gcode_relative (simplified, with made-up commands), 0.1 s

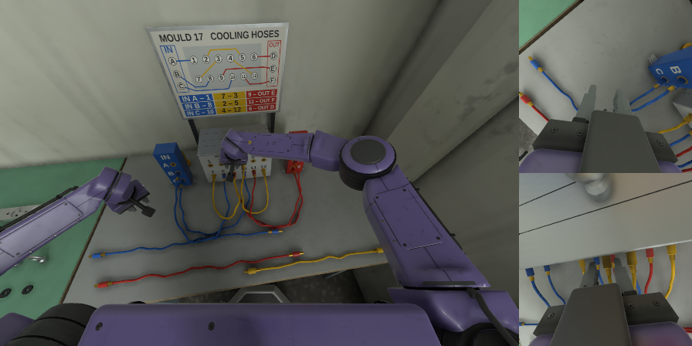R 594 113 994, 37 21 -90, 14 -98 -17, 31. L 414 421 997, 26 29 -92, 76 -65 0, 34. Base. Head 0 52. Camera 126 0 1538, 62 0 -79, 0 -100 0

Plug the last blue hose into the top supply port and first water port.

T1 G91 G1 X-10.4 Y-7.2 Z5.2 A-0.5 B0.0 C-2.9 S31.5
T2 G91 G1 X-1.4 Y4.3 Z-1.3 A0.0 B0.0 C1.4 S34.1
